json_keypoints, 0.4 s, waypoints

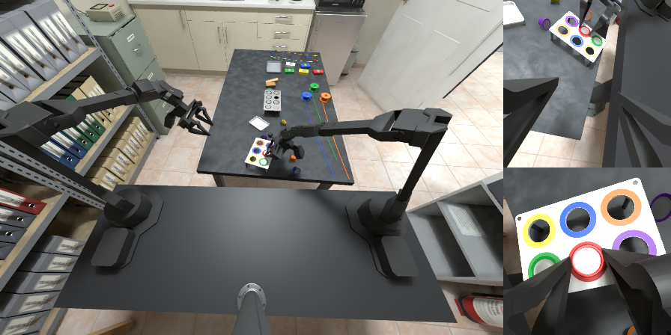R 353 -61 60, 16 48 -86, 95 -32 0, 36. L 350 189 207, -13 -65 -75, -98 0 17, 66. Camera -138 2 692, 54 2 -84, 3 -100 0
{"right": {"points": [333.8, -118.0, 163.5, 326.3, -51.7, 59.9, 379.3, -69.5, 59.8]}, "left": {"points": [366.2, 267.1, 297.1, 308.0, 189.1, 214.9, 392.7, 189.1, 199.9]}}

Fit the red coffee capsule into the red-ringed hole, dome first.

{"right": {"points": [332.2, -116.5, 163.8, 319.5, -48.8, 60.0, 382.8, -70.0, 59.9]}, "left": {"points": [366.1, 267.2, 297.1, 307.9, 189.1, 214.9, 392.6, 189.1, 199.9]}}
